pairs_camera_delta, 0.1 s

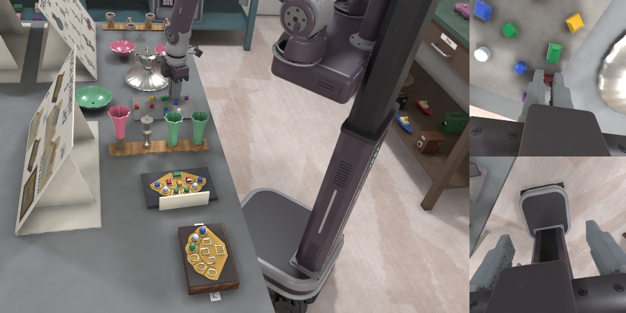R 55 -506 1452, -13 74 66, 52 -51 68, 94. L -202 -211 1535, -14 74 66, -52 -62 59, 12. Base. Camera 906, 13 -74 -66

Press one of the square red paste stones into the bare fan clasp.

R: position x=+0 y=+0 z=+0 rotation rx=+0.0 ry=+0.0 rz=+0.0 | L: position x=+2 y=-11 z=-11 rotation rx=+0.0 ry=-0.1 rz=+0.1 grip=-12 | base forward=+0 left=+0 turn_left=+0.0
